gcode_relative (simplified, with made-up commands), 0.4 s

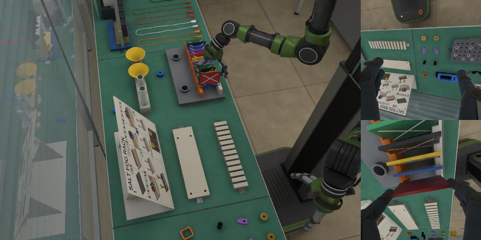R 358 -399 134, 11 25 -96, -97 22 -5, 101, tips 0 -57 145, 12 53 147, -12 69 147. L 367 338 372, 10 -26 -96, 24 94 -23, 126, tips 0 75 145, 12 -74 147, -12 -74 147. Base. Camera 807 560 1299, -17 -54 -83, -95 30 0

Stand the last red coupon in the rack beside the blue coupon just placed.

T1 G91 G1 X1.4 Y0.8 Z-2.3 A0.5 B0.1 C-0.5 S86.9
T2 G91 G1 X-0.2 Y0.4 Z0.0
